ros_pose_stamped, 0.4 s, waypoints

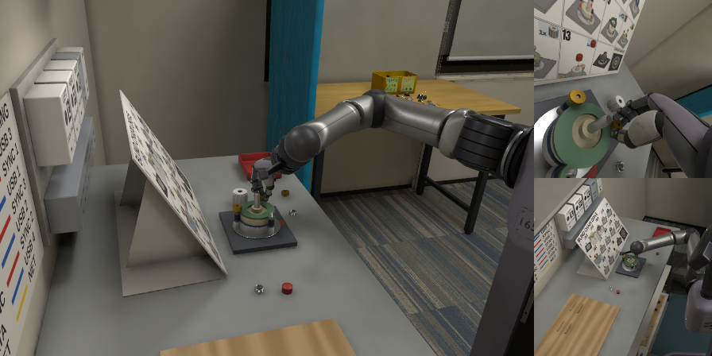R 371 -478 73, 0 -13 -99, -2 -99 13, 10, tips 9 27 104, 20 49 105, 4 50 106, -8 36 46. Base. Camera 872 263 546, -51 -74 -43, -83 56 4
pose: {position: {x: 0.3706, y: -0.4781, z: 0.0725}, orientation: {x: 0.998, y: -0.009, z: 0.000, w: 0.063}}
gripper: {position: 0.0096}
thumb: {thumb_x: 0.0093, thumb_y: 0.0273, thumb_z: 0.1040}
index: {index_x: 0.0203, index_y: 0.0486, index_z: 0.1050}
middle: {middle_x: 0.0039, middle_y: 0.0504, middle_z: 0.1058}
ring: {ring_x: -0.0082, ring_y: 0.0362, ring_z: 0.0463}
base: {forward: 0.0000, left: 0.0000, turn_left: 0.000}

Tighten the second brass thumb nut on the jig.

pose: {position: {x: 0.3690, y: -0.4791, z: 0.0755}, orientation: {x: 0.996, y: 0.057, z: 0.003, w: 0.063}}
gripper: {position: 0.0081}
thumb: {thumb_x: 0.0092, thumb_y: 0.0262, thumb_z: 0.1040}
index: {index_x: 0.0203, index_y: 0.0496, index_z: 0.1051}
middle: {middle_x: 0.0038, middle_y: 0.0515, middle_z: 0.1058}
ring: {ring_x: -0.0082, ring_y: 0.0358, ring_z: 0.0466}
